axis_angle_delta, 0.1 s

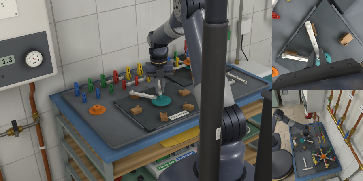R 525 -91 52, 0 0 -100, -49 -87 0, 13. Base. Camera -599 648 772, 77 -43 -47, -51 -86 -6

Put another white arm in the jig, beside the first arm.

position: 0.0 0.0 -0.6; gripper: 0.0
base: 0.0 0.0 0.0
